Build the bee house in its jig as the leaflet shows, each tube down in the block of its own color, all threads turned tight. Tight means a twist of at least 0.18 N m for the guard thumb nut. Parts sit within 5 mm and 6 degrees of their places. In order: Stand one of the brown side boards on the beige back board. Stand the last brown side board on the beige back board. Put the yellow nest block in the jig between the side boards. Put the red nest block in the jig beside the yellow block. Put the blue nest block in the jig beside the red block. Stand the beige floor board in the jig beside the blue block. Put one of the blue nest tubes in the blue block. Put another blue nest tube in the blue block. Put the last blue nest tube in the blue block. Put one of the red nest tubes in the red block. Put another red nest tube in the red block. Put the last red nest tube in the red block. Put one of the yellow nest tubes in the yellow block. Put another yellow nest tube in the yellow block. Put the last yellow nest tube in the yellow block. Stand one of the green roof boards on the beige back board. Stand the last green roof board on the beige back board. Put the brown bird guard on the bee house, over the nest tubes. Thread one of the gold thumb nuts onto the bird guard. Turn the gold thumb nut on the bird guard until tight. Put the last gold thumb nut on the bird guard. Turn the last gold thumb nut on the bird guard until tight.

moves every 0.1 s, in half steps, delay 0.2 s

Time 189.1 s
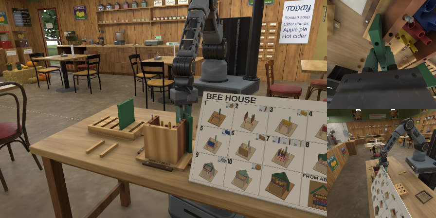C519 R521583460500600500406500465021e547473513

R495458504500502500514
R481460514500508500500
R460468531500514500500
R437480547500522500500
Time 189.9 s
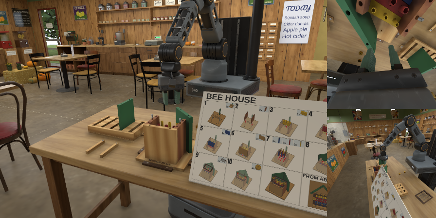C519 R506571470500600500402500483035e544467522

R410500564500532500500
R410500564500530500500
R409500566502532501500
R411502565502532501500
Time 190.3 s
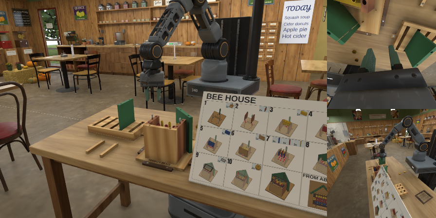C519 R485570485501600499400501508035e534468530

R412502563500530500500
R420504558500528500500
R431506551501526503500
R445508541501520503500
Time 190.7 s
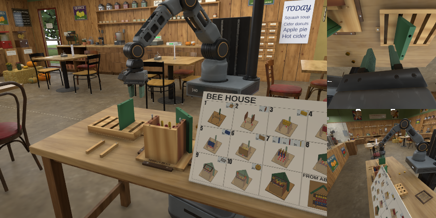C519 R467571499501600499405501530035e525471535

R458510530500514500500
R473510519500510500500
R483510511
R493508505
